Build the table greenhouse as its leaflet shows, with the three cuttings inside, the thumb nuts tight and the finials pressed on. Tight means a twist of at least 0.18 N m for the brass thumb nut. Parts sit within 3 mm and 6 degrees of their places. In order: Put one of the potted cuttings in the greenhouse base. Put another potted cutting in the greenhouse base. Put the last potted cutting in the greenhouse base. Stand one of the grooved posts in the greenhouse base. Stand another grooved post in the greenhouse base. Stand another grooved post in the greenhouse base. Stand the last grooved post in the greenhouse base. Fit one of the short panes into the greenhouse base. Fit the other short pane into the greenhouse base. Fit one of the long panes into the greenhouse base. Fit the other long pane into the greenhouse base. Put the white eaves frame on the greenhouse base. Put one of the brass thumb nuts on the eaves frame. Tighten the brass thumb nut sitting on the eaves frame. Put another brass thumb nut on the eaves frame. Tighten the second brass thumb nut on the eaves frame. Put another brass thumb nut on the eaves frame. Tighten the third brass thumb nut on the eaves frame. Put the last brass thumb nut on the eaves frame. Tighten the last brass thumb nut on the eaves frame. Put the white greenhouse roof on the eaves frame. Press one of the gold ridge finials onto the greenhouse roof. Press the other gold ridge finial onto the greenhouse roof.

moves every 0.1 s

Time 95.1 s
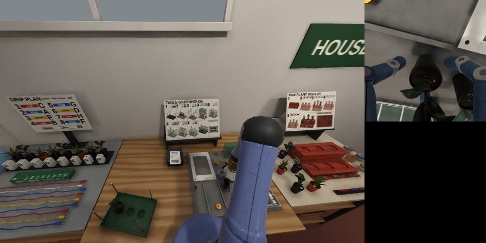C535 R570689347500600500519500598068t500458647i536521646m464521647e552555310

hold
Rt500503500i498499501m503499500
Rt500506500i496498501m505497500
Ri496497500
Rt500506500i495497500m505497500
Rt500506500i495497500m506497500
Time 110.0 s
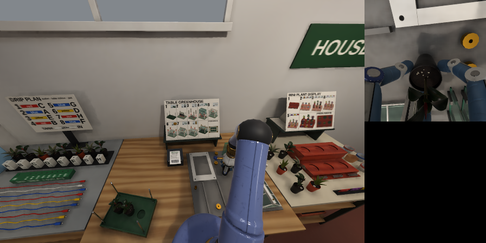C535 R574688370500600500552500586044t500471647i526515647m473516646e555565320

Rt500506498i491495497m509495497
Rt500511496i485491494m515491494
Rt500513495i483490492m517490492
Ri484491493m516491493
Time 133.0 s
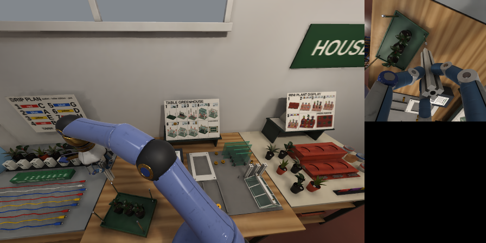C535 R410626331501600505509495599013t500491645i516509646m486507646e485564297

Rt499501500m515498493
Rt499501500
Rt499501500
hold
Rt499501499
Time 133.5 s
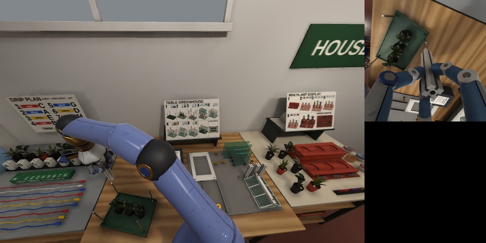C535 R410626331501600505509495599013t500491646i516509646m486507646e485564297

R500500499t499501499
hold
Rt499501500
hold
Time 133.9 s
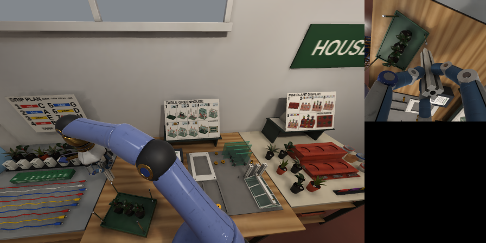C535 R410626331501600505509495599013t500491645i516509646m486507646e485564297

hold
R498505499
R495511498501500501500
R493513498
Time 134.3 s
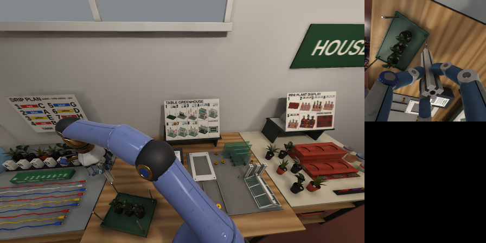C535 R409628330501600505509495599013t500491646i516509646m486507646e484565297

R494511498501500502500t499502499i484496493m516497493
R496507499i483496492m517497492
Rt499503498i482495491m518497491
Rt499504498i481495491
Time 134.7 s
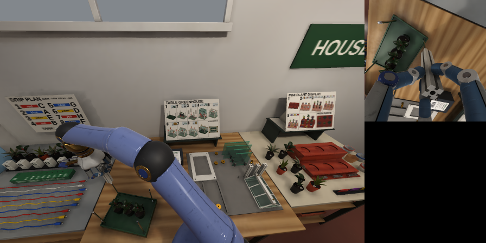C535 R407632330499600506509494599012t500491645i516509646m486507646e484565297

R501499500t499503498i482495491
Rt499503499i482496492
hold
R500501500
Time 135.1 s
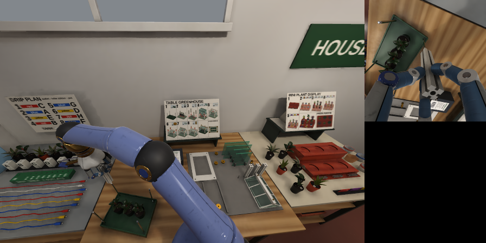C535 R407631330499600506509494599012t500491645i516509646m486507646e484565297

R501502500
R501504500t499502499
R501504500t499502499
R500505500t499502499
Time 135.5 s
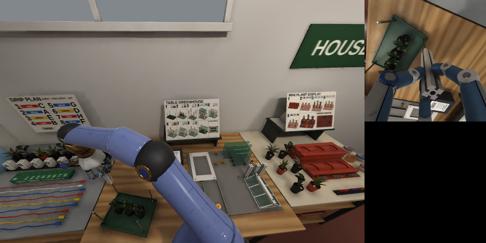C535 R407633330499600506509494599012t500491645i516509646m486507646e484565297

R500504501t499502499
R500504500t499502499
R500504500t499502499m518498492
R500505500t499502499
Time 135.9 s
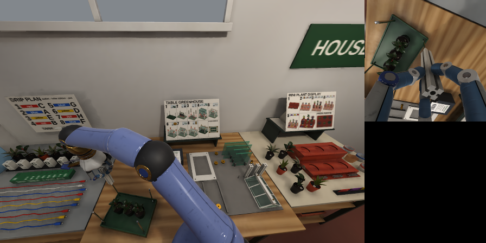C535 R407635330499600506509494599012t500491645i516509646m486507646e484565297

R500505500t499502499
R501505500t499502499m518498491
R500499500t499502499i481496491m519497491
R500499500t499503498i480495490m520497490
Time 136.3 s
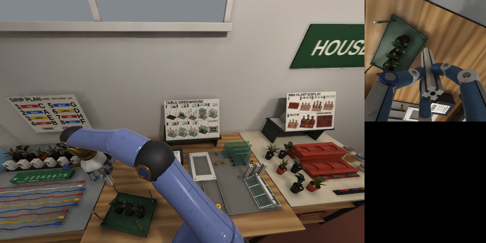C535 R407636330499600506509494599012t500492645i516509646m487507646e483565297

Rt499503498
Rt499503498
Rt499503499
Rt499503499
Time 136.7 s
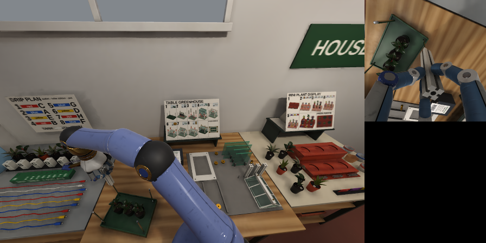C535 R407636330499600506509494599012t500492645i516509646m487507646e484565297

hold
R500499500
R500498500
R500498500t499502499
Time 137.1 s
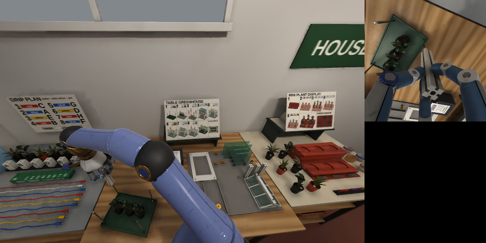C535 R407636330499600506509494599012t500492645i516509646m487507646e484565297

hold
R500500501
R500502501
R500504500
